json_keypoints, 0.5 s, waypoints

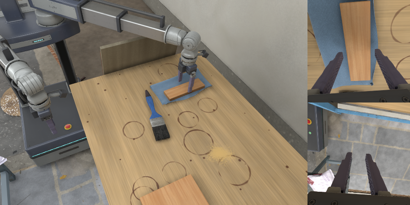R 653 42 827, 0 0 -100, 100 5 0, 30. L 656 646 826, 0 0 -100, 100 7 0, 71. Camera 1316 160 1602, -60 29 -75, 43 90 1
{"right": {"points": [653.5, 42.8, 946.8, 628.1, 41.0, 826.9, 678.2, 43.6, 826.8]}, "left": {"points": [655.4, 645.7, 946.1, 701.2, 649.0, 826.2, 610.1, 642.4, 826.0]}}

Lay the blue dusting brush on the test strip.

{"right": {"points": [653.6, 42.5, 947.1, 628.1, 40.8, 827.2, 678.3, 43.5, 827.0]}, "left": {"points": [684.2, 556.8, 946.7, 711.5, 579.2, 826.7, 657.0, 534.5, 826.7]}}
